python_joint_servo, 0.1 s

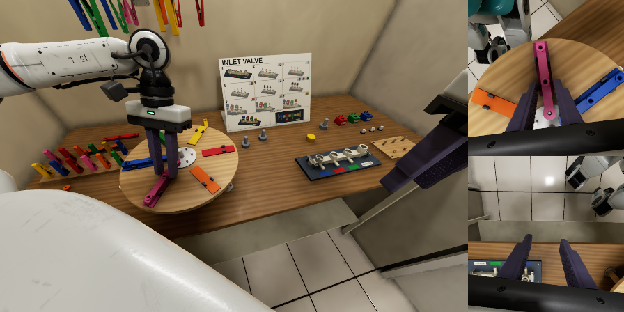R joints 131 35 -107 101 124 -92 27, 407 -145 233, 0 0 -100, -57 82 0, 50. L joints 124 73 -114 120 -60 103 -120, 283 313 128, -34 -7 -94, -21 98 0, 30. Torso joints 324. Base. Head 28 46. Camera 141 38 445, 61 33 -72, 47 -88 0
right.servo_j([2.294, 0.604, -1.867, 1.769, 2.170, -1.604, 0.476])
right.gripper.move(0.050)
left.servo_j([2.156, 1.269, -1.984, 2.093, -1.050, 1.800, -2.093])
left.gripper.move(0.030)
torso.move(0.324)
base.move(0.000, 0.000, 0.000)
head.move(0.489, 0.801)

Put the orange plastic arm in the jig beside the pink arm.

right.servo_j([2.296, 0.602, -1.865, 1.765, 2.172, -1.608, 0.475])
left.servo_j([2.243, 1.270, -2.022, 2.063, -1.023, 1.825, -2.093])
torso.move(0.323)
